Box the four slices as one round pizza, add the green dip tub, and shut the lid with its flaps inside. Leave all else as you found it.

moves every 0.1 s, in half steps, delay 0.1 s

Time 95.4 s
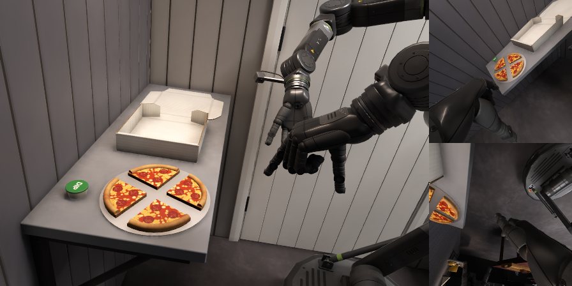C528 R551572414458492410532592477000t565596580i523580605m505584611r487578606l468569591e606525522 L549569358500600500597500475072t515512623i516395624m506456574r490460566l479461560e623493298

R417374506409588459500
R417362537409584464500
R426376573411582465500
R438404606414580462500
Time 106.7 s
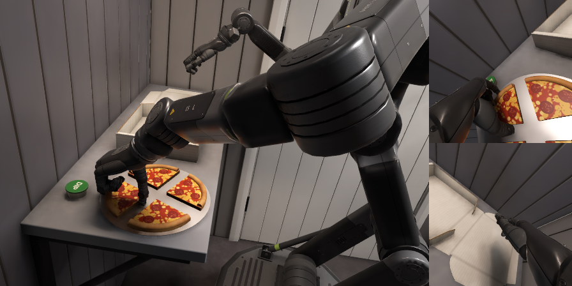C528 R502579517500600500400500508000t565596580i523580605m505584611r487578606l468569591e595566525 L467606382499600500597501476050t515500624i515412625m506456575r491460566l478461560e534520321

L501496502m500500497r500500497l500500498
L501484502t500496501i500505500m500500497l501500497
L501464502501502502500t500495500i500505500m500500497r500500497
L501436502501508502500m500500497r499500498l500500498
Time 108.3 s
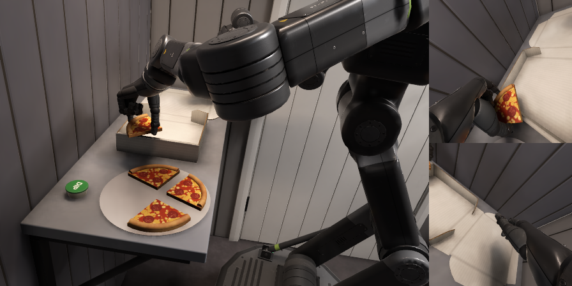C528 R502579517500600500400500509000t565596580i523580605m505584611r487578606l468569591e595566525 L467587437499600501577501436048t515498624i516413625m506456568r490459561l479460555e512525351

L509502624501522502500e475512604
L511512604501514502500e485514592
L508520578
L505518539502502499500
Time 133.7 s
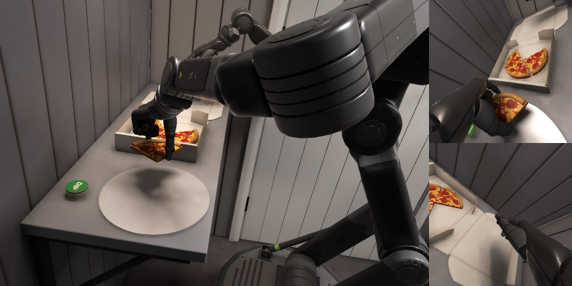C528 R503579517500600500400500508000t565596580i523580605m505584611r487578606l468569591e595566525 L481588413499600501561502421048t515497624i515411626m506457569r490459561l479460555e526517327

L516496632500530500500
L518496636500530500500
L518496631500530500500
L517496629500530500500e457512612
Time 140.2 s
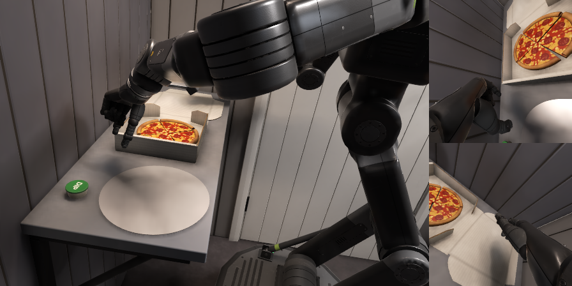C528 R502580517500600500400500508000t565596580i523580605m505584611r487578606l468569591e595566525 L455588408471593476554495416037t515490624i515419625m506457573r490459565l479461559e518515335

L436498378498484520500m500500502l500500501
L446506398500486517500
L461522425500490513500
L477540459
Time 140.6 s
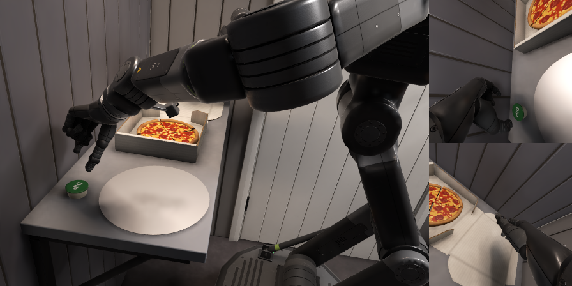C528 R502579517500600500400500508000t565596580i523580605m505584611r487578606l468569591e595566525 L445590386463589472562501422040t515491624i515416625m506457574r490460566l478461560e524514327

L492548484499498504500
L500534500
L503512503
L501498502
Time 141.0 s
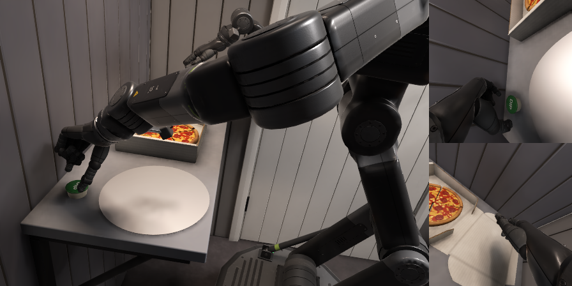C528 R502580517500600500400500508000t565596580i523580605m505584611r487578606l468569591e595566525 L443597384462588472563502422040t515491624i515416625m506457575r490460566l478461560e524518329

hold
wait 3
L503496503
L504496505
hold
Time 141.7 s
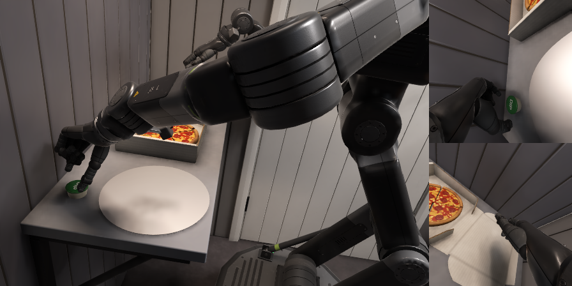C528 R502580517500600500400500508000t565596580i523580605m505584611r487578606l468569591e595566525 L443597384462588472563502422040t515491624i515416625m506457575r490460566l478461560e524518329

hold
hold
L503520501
L505540502
L507542502
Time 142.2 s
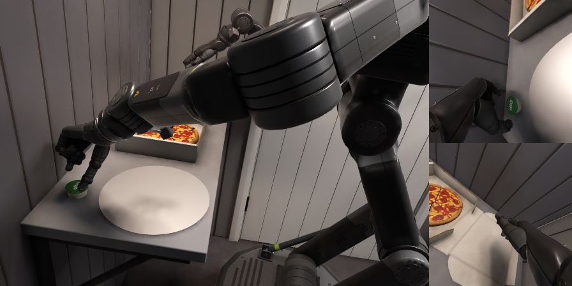C528 R502579517500600500400500508000t565596580i523580605m505584611r487578606l468569591e595566525 L444600384462588472563502422040t515491624i515416625m506457575r490460566l478461560e524521330

L503526501
L501510502
L503502501
hold
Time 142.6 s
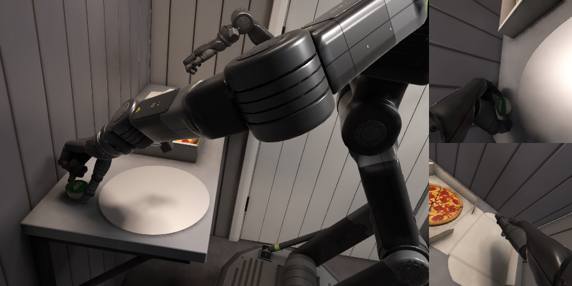C528 R502580517500600500400500508000t565596580i523580605m505584611r487578606l468569591e595566525 L444605385462588472563502422040t515491624i515416625m506457575r490460566l478461560e524523331

Lt500497500i500503500
Lt500492500i500508500
Lt500488500i500512500
Lt500489500i500512500
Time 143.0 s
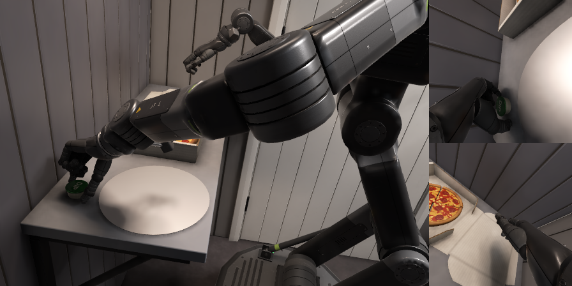C528 R502580517500600500400500508000t565596580i523580605m505584611r487578606l468569591e595566525 L444605385462588472563502422032t515486624i515421625m506457575r490460566l478461560e525523331

Lt500490500i500512500
Lt500501500i500501500
Lt501499499i501504499m500500498r500500498l501500499
Lt501498499m500500497r500500497l501500497
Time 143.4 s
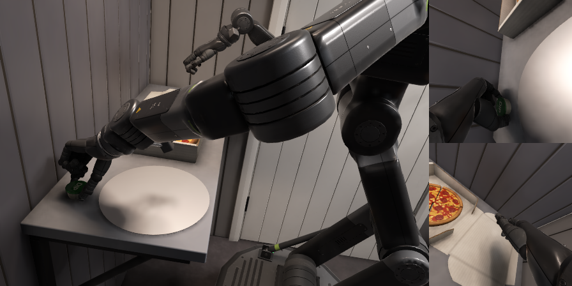C528 R502580517500600500400500508000t565596580i523580605m505584611r487578606l468569591e595566525 L444605385462588472563502422024t515481625i515428626m506457574r490460566l478461560e525523331

L501494502t500493499i500507499m500500497
L501478502i500505499m500500497r500500497
L503458501m500500497l500499498
L503430501t500495499i500505499r500499498
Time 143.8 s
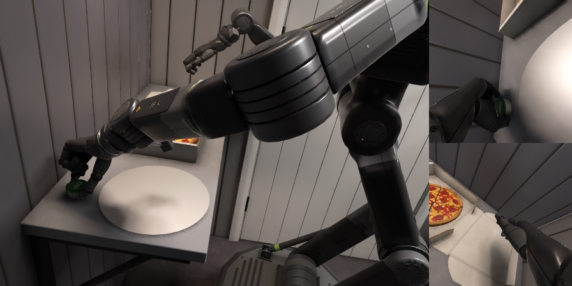C528 R502580517500600500400500508000t565596580i523580605m505584611r487578606l468569591e595566525 L444603385462588472563502422022t515480624i515429625m506456571r490460563l479461557e525521330

L504416505m500500498e497450480
L510422524e492458490
L520448546e489484506
L529474570
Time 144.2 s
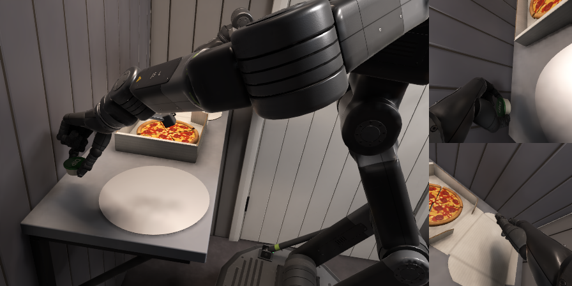C528 R502580517500600500400500508000t565596580i523580605m505584611r487578606l468569591e595566525 L445588388462588472563502422022t515480624i515429625m506456568r490459561l479460555e524514328

L532488586
L535496596
L535498594
L535498594
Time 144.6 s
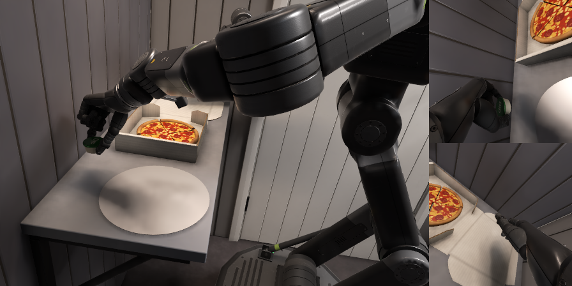C528 R502580517500600500400500509000t565596580i523580605m505584611r487578606l468569591e595566525 L450586405462588472563502422022t515480624i515429625m506456568r490459561l479460555e519519336

L537498593e472522560
L537496593
L536496591
L534500586
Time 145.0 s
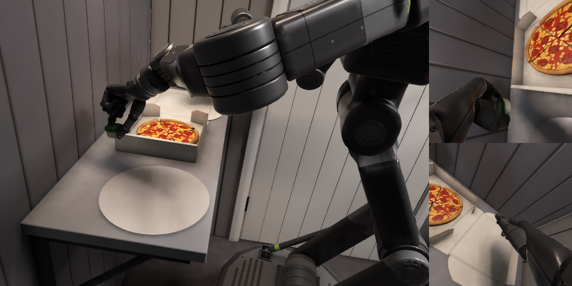C528 R502580517500600500400500508000t565596580i523580605m505584611r487578606l468569591e595566525 L456586424462588472563502422022t515480624i515429625m506456568r490459561l479460555e513524348

L531504576
L524510562
L517514543e494512542
L510510522500500500500
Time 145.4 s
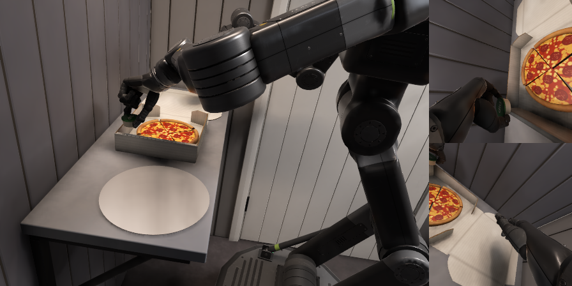C528 R502580518500600500400500508000t565596580i523580605m505584611r487578606l468569591e595566525 L460588439462588471563502422022t515480624i515429625m506456568r490459561l479460555e510528359

hold
hold
hold
hold
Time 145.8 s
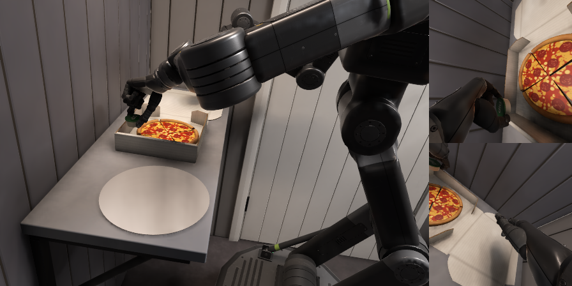C528 R502580518500600500400500508000t565596580i523580605m505584611r487578606l468569591e595566525 L461589441462588471563502422022t515480624i515429625m506456568r490459561l479460555e510528360

hold
L501498497
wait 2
L501498497
hold
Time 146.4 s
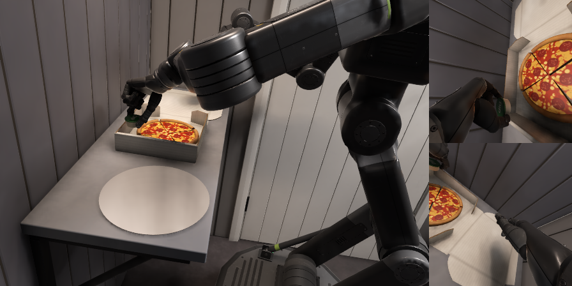C528 R502580518500600500400500508000t565596580i523580605m505584611r487578606l468569591e595566525 L461589441462588471563502422022t515480624i515429625m506456568r490459561l479460555e510528360

hold
L502524499
L504552499
L504566499
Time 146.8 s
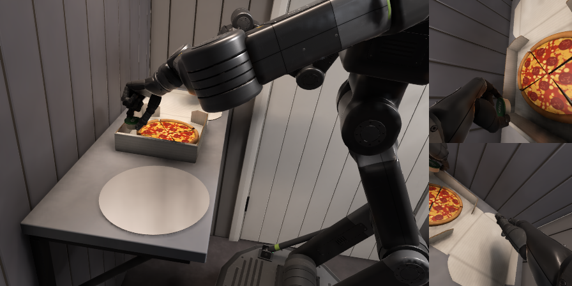C528 R502580518500600500400500508000t565596580i523580605m505584611r487578606l468569591e595566525 L461594441462588471563502422022t515480624i515429625m506456568r490459561l479460555e511531361

L502560499
L502544499
L504528499t499496500
Lt500499500i500502500
